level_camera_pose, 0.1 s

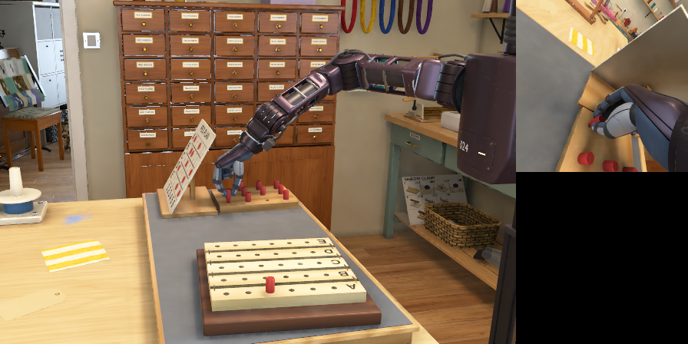R -63 396 1250, 0 100 1, -100 0 -2, 7, tips 13 31 105, 20 50 105, 6 50 106, -8 34 52, -17 33 47. Base. Camera 480, 0 27 96, 100 -2 0
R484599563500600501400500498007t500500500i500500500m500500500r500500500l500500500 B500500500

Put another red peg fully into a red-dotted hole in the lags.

R488590557500600500401500489000t501510497i499497499m500495498r500500498l500500499
